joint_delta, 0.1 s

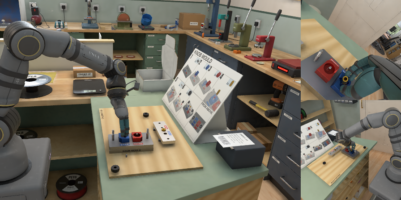R joints 5 15 30 106 -42 80 133, 434 31 927, 6 1 -100, -4 -100 -1, 19, tips 13 24 104, 20 56 105, 6 56 105. Torso joints 474. Base. Camera 305 -785 1398, 24 89 -39, 97 -23 5

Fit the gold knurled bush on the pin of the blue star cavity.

R490523499475492532489501t500499500i500500500m500501500 B500500500
